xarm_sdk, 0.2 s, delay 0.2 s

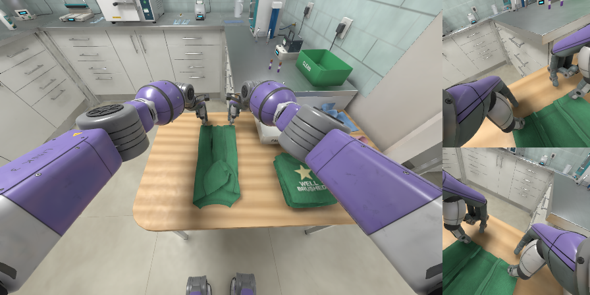R 704 -44 833, -16 23 -96, 98 11 -14, 15, tips 15 26 125, 15 68 125, 7 44 75, -10 41 66. L 707 75 826, -14 -23 -96, -99 3 14, 15, tips 15 -26 124, 15 -68 126, 7 -44 74, -10 -40 66. Base. Head 0 52. Camera 159 0 1312, 62 0 -78, 0 -100 0
right.set_servo_cartesian([703.9, -43.8, 832.6, -171.8, -13.9, 94.3])
right.set_gripper_position(134)
right.move_thumb(15.0, 25.6, 124.5)
right.move_index(15.3, 67.9, 125.3)
right.move_middle(6.7, 43.7, 74.5)
right.move_ring(-10.1, 40.5, 65.6)
left.set_servo_cartesian([707.3, 74.5, 825.9, 171.7, -13.6, -89.8])
left.set_gripper_position(132)
left.move_thumb(14.6, -25.7, 124.2)
left.move_index(15.2, -67.6, 125.8)
left.move_middle(6.6, -43.6, 73.9)
left.move_ring(-10.0, -39.9, 66.2)
base.move(0.0, 0.0, 0.0)
head.move(-0.1, 51.7)

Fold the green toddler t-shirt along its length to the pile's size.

right.set_servo_cartesian([696.6, -44.9, 830.4, -171.8, -13.9, 94.3])
right.set_gripper_position(131)
right.move_thumb(14.8, 25.4, 124.5)
right.move_index(15.2, 67.7, 125.3)
right.move_middle(6.6, 43.6, 74.6)
right.move_ring(-10.1, 40.5, 65.5)
left.set_servo_cartesian([697.6, 75.9, 828.1, 171.6, -13.6, -89.8])
left.set_gripper_position(131)
left.move_thumb(14.8, -25.3, 124.2)
left.move_index(15.0, -67.1, 125.8)
left.move_middle(6.5, -43.5, 73.5)
left.move_ring(-10.0, -39.8, 66.2)
base.move(0.2, 0.0, 0.0)
